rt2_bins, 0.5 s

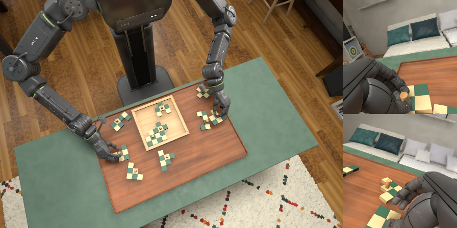R 517 -285 57, 21 45 -87, 98 -8 19, 22, tips 13 22 105, 19 57 106, 5 57 105, -8 34 55, -18 33 50. L 530 203 81, 38 -31 -87, -86 -48 -20, 8, tips 13 -28 104, 20 -49 105, 6 -48 105, -8 -34 53, -18 -33 49. Base. Camera 742 -147 1008, -30 15 -94, 39 92 3

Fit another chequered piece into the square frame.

0 128 128 128 128 128 128 185 128 128 128 128 128 128 128 128 128 128 128 128 128 128 128 111 53 129 131 131 30 241 128 128 128 128 128 128 128 128 128 128 128 128 128 128 128 128 128 128
